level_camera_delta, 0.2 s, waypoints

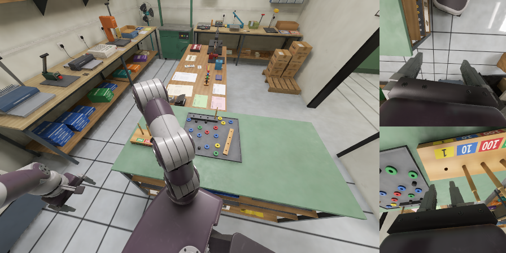R -162 666 507, 7 93 37, -99 1 16, 34. L -452 590 120, 0 100 0, -32 0 -95, 94. Base. Head -65 50. Camera 803, 0 77 64, 100 0 0

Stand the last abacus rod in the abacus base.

R546489519487498501500 L499500501 B500500500
